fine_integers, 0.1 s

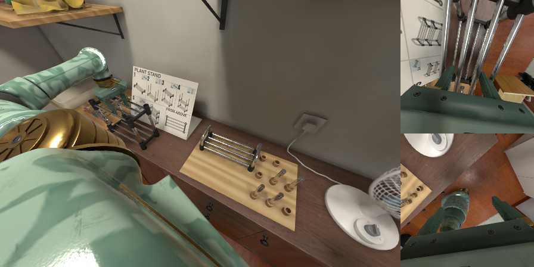R 341 -334 1052, 0 0 -100, -18 -98 0, 110. L 204 688 980, 1 0 -100, -96 -28 0, 57. Base. Head 46 49. Camera 118 56 1379, 46 47 -75, 72 -70 0
34147,-33418,105169,-31250,2766,47,11000,20378,68825,98013,25111,-18875,119,5748,0,0,0,7977,8484

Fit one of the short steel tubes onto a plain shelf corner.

34161,-33430,105156,-31249,2766,50,11000,20391,68830,98447,25112,-18876,121,5748,1,2,-1,7980,8489
